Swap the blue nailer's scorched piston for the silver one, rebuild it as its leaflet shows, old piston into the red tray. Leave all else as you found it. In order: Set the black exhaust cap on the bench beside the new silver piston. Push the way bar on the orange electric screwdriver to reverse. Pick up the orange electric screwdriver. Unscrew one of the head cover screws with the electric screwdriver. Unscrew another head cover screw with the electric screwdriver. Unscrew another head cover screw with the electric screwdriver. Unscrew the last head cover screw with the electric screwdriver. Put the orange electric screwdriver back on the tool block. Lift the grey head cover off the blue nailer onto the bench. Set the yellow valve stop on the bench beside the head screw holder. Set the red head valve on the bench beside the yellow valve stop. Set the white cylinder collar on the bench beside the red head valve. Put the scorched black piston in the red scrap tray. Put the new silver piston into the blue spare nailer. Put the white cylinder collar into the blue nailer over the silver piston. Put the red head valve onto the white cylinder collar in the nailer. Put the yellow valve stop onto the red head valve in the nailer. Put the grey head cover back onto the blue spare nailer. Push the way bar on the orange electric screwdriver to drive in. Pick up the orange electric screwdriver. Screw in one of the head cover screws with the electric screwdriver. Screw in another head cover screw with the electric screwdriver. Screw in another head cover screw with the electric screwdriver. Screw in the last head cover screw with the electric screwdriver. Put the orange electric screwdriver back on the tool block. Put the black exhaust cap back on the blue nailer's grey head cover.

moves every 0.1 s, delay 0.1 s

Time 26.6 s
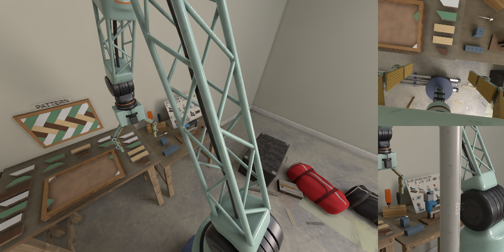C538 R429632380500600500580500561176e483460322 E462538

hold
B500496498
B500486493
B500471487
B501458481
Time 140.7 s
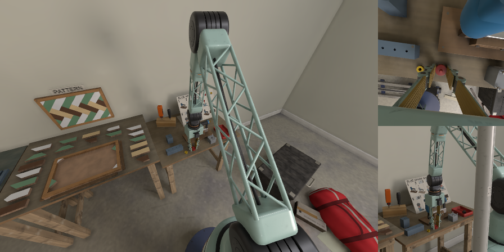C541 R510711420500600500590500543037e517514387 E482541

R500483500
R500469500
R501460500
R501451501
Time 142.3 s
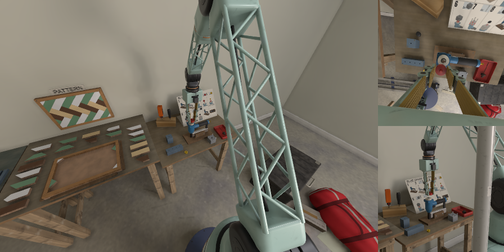C541 R507656450501600497590501543037e523489368 E482541

R498515510
R499511502
hold
R500500500
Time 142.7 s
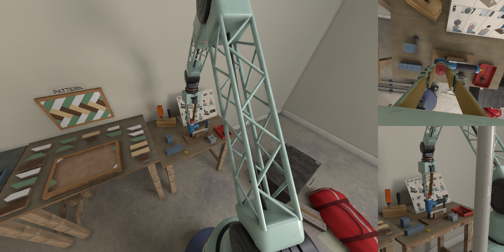C541 R507660452500600500590500543037e522492370 E482541

hold
R500501500
hold
hold
R500504500
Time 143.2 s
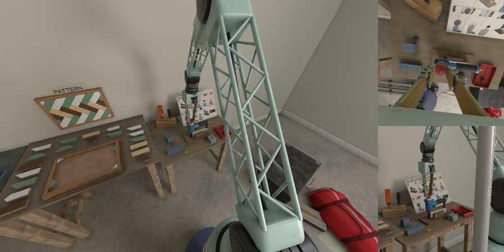C541 R507660452500600500590500543037e523492370 E482541

R499508501
R499510501
R500508500
hold
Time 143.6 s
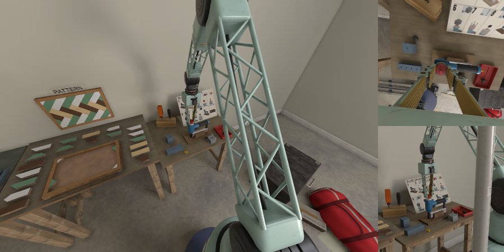C541 R507663452500600499590500543037e522494372 E482541

R500502500
hold
hold
R500501500500500500514
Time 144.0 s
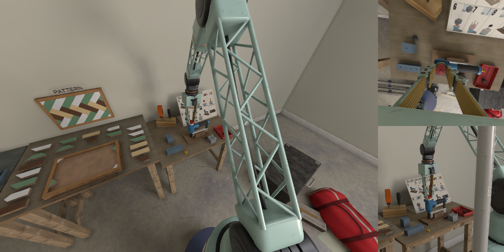C541 R507664452500600499590500543037e522494372 E482541

hold
hold
hold
hold
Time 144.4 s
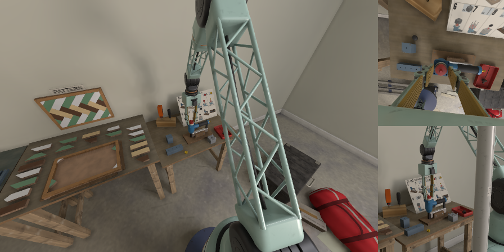C541 R507664452500600499590500543051e522494373 E482541

hold
R500495500
R500487500
R499477497501500500487
R497469490
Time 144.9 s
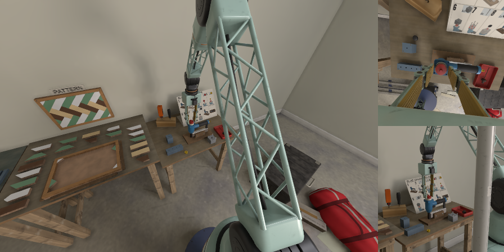C541 R507660452500600500590500543051e522491369 E482541

R494472476
R490485461499500500500
R487501450
R487510449
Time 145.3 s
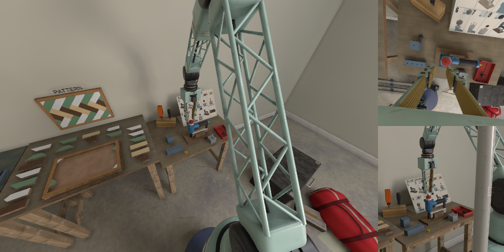C541 R503651440500600501590499543038e521481358 E482541

R488521453
R490533460
R492543469
R495548477
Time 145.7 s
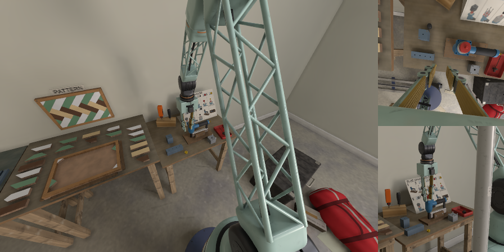C541 R498662421500600501590499543038e515481357 E482541

R496551481
R496552483
R496551486
R498549491
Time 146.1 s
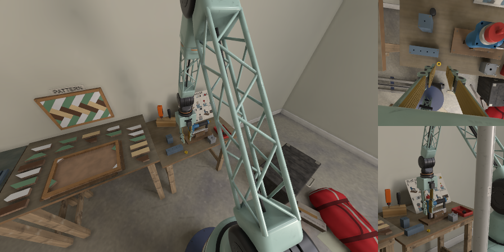C541 R496684413501600500590500543038e509494369 E482541

R499542495
R500530498
R500517499
R500507500
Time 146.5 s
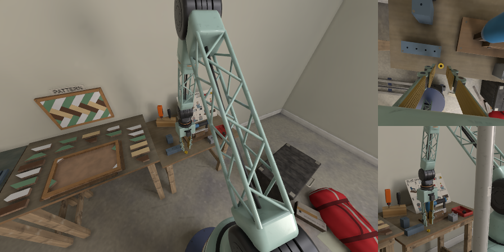C541 R495701411500600499590500543038e506504377 E482541

R500501500
hold
hold
hold
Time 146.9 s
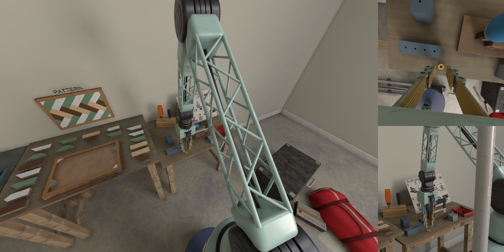C541 R495701411500600500590500543038e506504377 E482541

R500507500
R500514501
R500519501
R501519500
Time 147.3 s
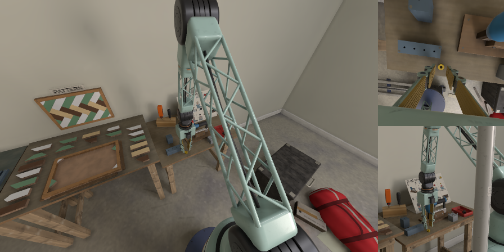C541 R495705411500600499590500543038e505508380 E482541

R500516500
R500512500
R500506500
hold
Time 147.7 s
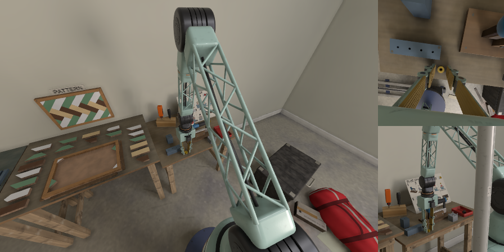C541 R496711411500600499590500543038e504513383 E482541

R500500500
R500500500500500500476
hold
hold
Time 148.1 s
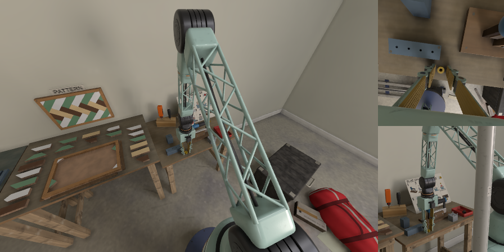C541 R496712411500600499590500543036e504513383 E482541

hold
hold
hold
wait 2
R500492500
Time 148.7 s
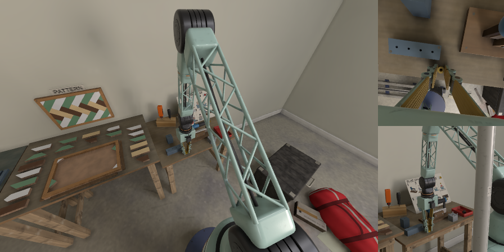C541 R496712411500600499590500543023e504513383 E482541

R500483500
R500470500
R501461501500500500500
R504451502
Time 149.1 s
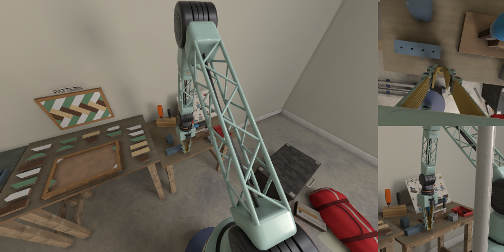C541 R496703411500600500590500543023e507503376 E482541

R505447504
R506447505
R506447506
R506447507
